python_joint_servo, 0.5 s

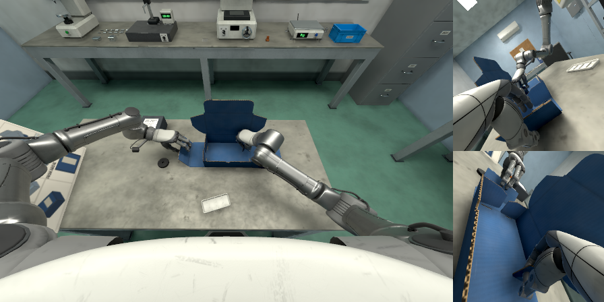R joints 20 29 -45 110 17 -56 7, 590 -84 32, 26 -3 -96, 64 75 16, 0, tips 17 32 120, 21 47 119, 7 49 65, -11 47 60. L joints 42 60 -60 88 142 -53 -93, 548 219 55, -1 -46 -89, 1 89 -46, 46, tips 13 -19 134, 25 -81 135, 7 -82 135, -11 -43 72. Torso joints 790. Base. Head 0 56. Camera 122 2 677, 56 0 -83, 0 -100 0
right.servo_j([0.346, 0.506, -0.788, 1.920, 0.304, -0.976, 0.121])
right.gripper.move(0.000)
right.move_thumb(0.017, 0.032, 0.120)
right.move_index(0.021, 0.047, 0.119)
right.move_middle(0.007, 0.049, 0.065)
right.move_ring(-0.011, 0.047, 0.060)
left.servo_j([0.737, 1.055, -1.052, 1.531, 2.483, -0.921, -1.620])
left.gripper.move(0.046)
left.move_thumb(0.013, -0.019, 0.134)
left.move_index(0.025, -0.081, 0.135)
left.move_middle(0.007, -0.082, 0.135)
left.move_ring(-0.011, -0.043, 0.072)
torso.move(0.790)
base.move(0.000, 0.000, 0.000)
head.move(0.001, 0.978)

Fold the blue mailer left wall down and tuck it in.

right.servo_j([0.327, 0.498, -0.790, 1.891, 0.298, -0.938, 0.117])
right.move_thumb(0.019, 0.059, 0.110)
right.move_index(0.026, 0.026, 0.101)
right.move_middle(0.007, 0.048, 0.067)
left.servo_j([0.725, 1.035, -1.046, 1.515, 2.479, -0.918, -1.639])
left.gripper.move(0.032)
left.move_thumb(0.014, -0.022, 0.134)
left.move_index(0.025, -0.078, 0.135)
left.move_middle(0.007, -0.078, 0.135)
left.move_ring(-0.011, -0.043, 0.071)
torso.move(0.788)
